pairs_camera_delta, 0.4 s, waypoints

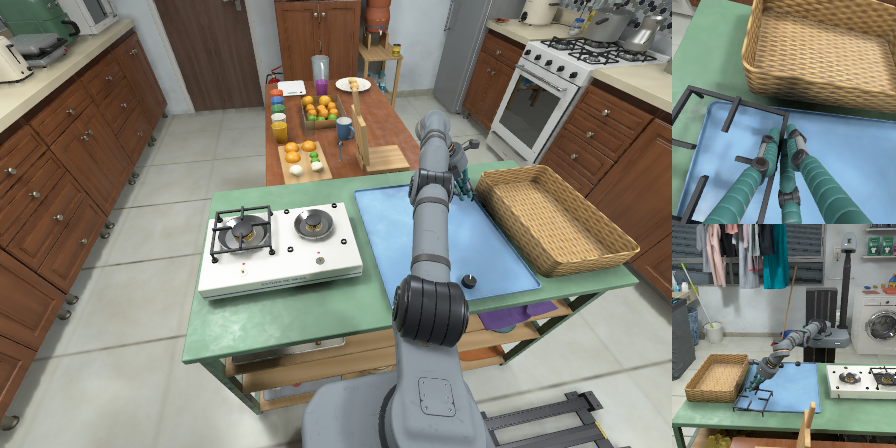R 439 -100 961, 57 57 59, 70 3 -71, 13. Base. Head -10 47. Camera 683, 0 -68 -73

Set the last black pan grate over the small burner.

position x=-2 y=-50 z=-48 rotation rx=+1.1 ry=-0.5 rz=-0.8 grip=-13 | base forward=+0 left=+0 turn_left=+0.0
